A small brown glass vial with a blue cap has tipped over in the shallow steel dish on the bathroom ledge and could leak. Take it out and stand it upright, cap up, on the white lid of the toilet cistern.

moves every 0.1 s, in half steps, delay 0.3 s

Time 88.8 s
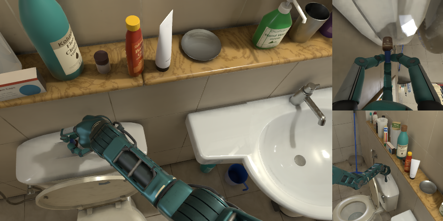C563 R440685312426567502465463414009t500485652i513508653m492505650e523619254

R504512498i494495497m502500499
R502510500i494495497m502500499
R502510500i494495497m502500499
R500508500i494495497m502500499
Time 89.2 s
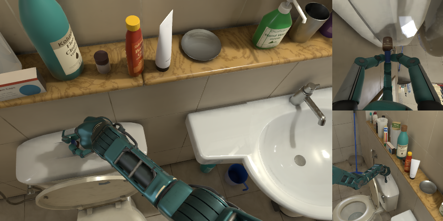C563 R441687312426567502465463414009t500485652i513508653m492505650e523619254

R500510500i494495497m502500499
R500508500i494495497m502500499
Ri494495497m502500499
Ri495495497m502500499
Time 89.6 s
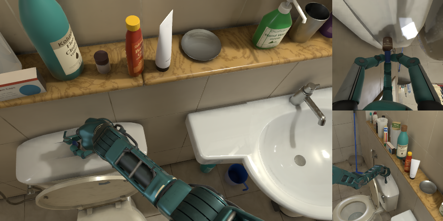C563 R441689312426567502465463414009t500485652i513508653m492505650e523618255

Ri495495497m502500499
Ri495495497m502500499
Rt500503499i497498499m501500500
Rt500501500i500500501
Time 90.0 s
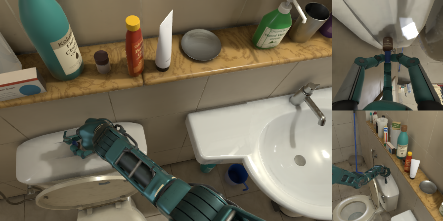C563 R441689312425567502465463414009t500485652i513507652m492505650e522618255

R502502498t500499500i501501500m499500500
R502500498t500498500i501501500m498501500
R500498500t500498499i502501499
R500492500t500497500i502501500m497502500
R500480500t500491500i507504500m491505501
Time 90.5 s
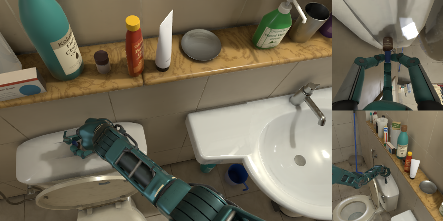C563 R441689312426567502465463414012t500484653i514508653m491505650e523618255

R504468498t500492500m490506502
R510456496m491505502
R520446491
R530442487m497502501
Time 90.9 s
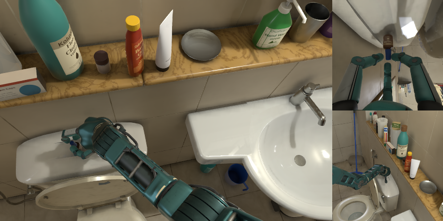C563 R441686312426567502465463414023t500478653i518510653m486508650e524619254

R541444483
R543456482
R539470483
R526484489
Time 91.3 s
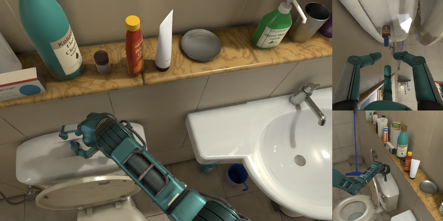C563 R446675310426567502464463414033t500474652i522512653m479512652e530623250

hold
hold
R498500500
hold
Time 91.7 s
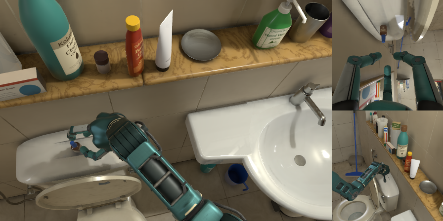C563 R453670307426567502465463414034t500474652i522512653m478512652e536627245

hold
hold
hold
hold
